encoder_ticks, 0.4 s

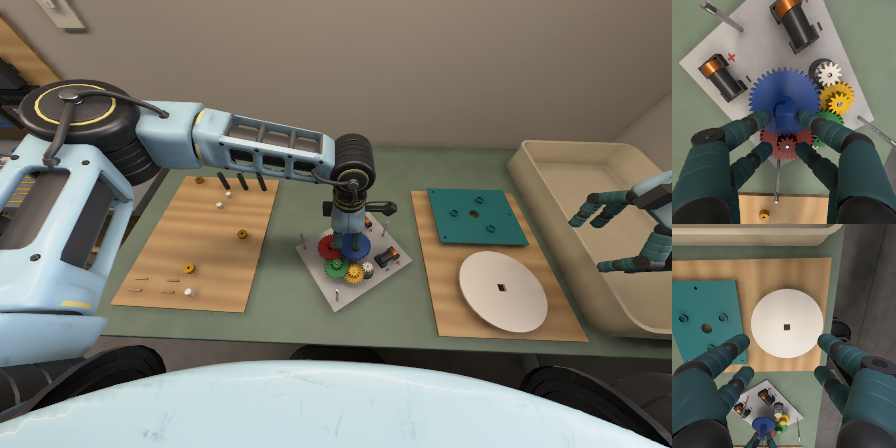R joints 127 102 -101 125 -81 115 26, 311 -415 1038, 0 0 -100, -100 0 0, 64, tips 19 -40 131, 19 40 131, -19 40 131, -19 -40 131. L joints 99 16 -104 105 -85 77 -92, 385 -10 897, 1 1 -100, -100 -1 -1, 24, tips 19 20 131, 19 -20 131, -19 -20 131, -19 20 131. Torso joints 663. Base. Camera 123 1 1350, 55 3 -84, 4 -100 0
3497,3205,893,3475,1128,3353,2349,64,19,-40,131,19,40,131,-19,40,131,-19,-40,131,3173,2229,863,3242,1080,2922,1002,24,19,20,131,19,-20,131,-19,-20,131,-19,20,131,663,0,0,2048

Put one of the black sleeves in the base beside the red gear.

3497,3204,893,3476,1128,3353,2351,64,19,-40,130,19,40,131,-19,40,131,-19,-40,131,3218,2319,893,3260,1128,2970,1011,26,19,21,131,19,-21,130,-19,-21,131,-19,21,131,663,0,0,2048
